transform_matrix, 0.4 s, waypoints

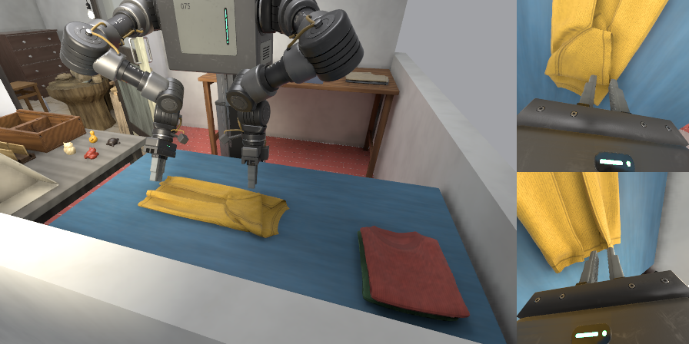R 445 -57 58, 59 4 -81, 80 9 59, 18. L 381 249 67, 24 4 -97, -95 -19 -24, 24. Base. Camera 989 496 527, -79 -29 -54, -34 94 -1
right matrix: -0.097 0.802 0.589 0.445 0.995 0.088 0.044 -0.057 -0.016 0.590 -0.807 0.058; gripper: 0.018
left matrix: 0.195 -0.952 0.235 0.381 -0.981 -0.190 0.045 0.249 0.002 -0.239 -0.971 0.067; gripper: 0.024
base: 0.000 0.000 0.000

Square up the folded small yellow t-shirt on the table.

right matrix: -0.369 0.789 0.490 0.433 0.925 0.364 0.110 -0.041 -0.092 0.494 -0.865 0.074; gripper: 0.039
left matrix: 0.451 -0.873 0.187 0.406 -0.892 -0.448 0.061 0.255 0.030 -0.195 -0.980 0.080; gripper: 0.034
